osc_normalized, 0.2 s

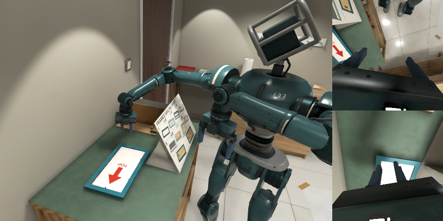R 390 -563 118, -6 -9 -99, -80 60 0, 33. L 351 -30 310, 0 0 -100, 0 100 0, 110. Base. Camera 891 263 744, -62 -64 -45, -74 67 6

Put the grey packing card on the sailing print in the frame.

[-0.198, -0.174, 0.108, -0.023, 0.005, 0.211, 0.66, 0.000, 0.000, 0.000, 0.000, 0.000, 0.000, -1.00, 0.000, 0.000, 0.000]
